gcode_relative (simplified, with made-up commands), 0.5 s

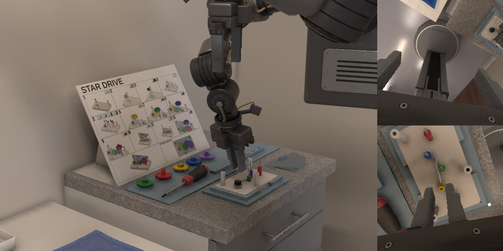R 363 -219 67, -13 -25 -96, -89 45 1, 18. L 316 41 393, 0 0 -100, 0 -100 0, 110. Camera -27 1119 593, 35 -89 -29, -93 -37 0

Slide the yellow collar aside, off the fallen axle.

T1 G91 G1 X-0.7 Y-0.5 Z-9.2 A-1.2 B0.2 C-1.1 S17.8
